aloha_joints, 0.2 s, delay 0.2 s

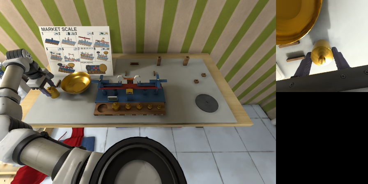R joints -79 89 88 59 92 91 109, 668 502 59, 0 0 -100, -100 -1 0, 51. Torso joints 652. Base. Head 0 52. Camera 245 0 586, 61 0 -79, 0 -100 0
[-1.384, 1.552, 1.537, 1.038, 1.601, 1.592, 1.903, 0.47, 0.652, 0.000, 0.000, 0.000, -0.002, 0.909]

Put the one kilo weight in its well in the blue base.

[-1.403, 1.622, 1.496, 1.085, 1.555, 1.661, 1.799, 0.38, 0.652, 0.000, 0.000, 0.000, -0.003, 0.909]
